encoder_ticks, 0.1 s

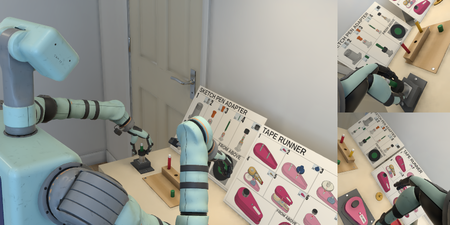R joints 43 13 -12 116 72 -151 91, 499 -132 225, 0 0 -100, 100 0 0, 81, tips 13 -10 103, 18 89 104, 3 90 105. L joints 59 57 -62 55 113 -48 -17, 625 369 69, -1 1 -100, -88 47 1, 33, tips 13 -17 104, 21 -62 105, 5 -63 105. Torso joints 281. Camera -273 -811 851, 61 69 -38, 75 -66 0
2542,2192,1907,3366,2863,327,3079,81,13,-10,103,18,89,104,3,90,105,2722,2694,1348,2673,3331,1499,1858,33,13,-17,104,21,-62,105,5,-63,105,281

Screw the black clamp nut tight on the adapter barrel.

2542,2193,1907,3366,2862,329,3078,81,13,-10,103,18,89,104,3,90,105,2770,2745,1206,2807,3039,1606,2365,41,13,-13,104,20,-67,105,5,-66,105,281
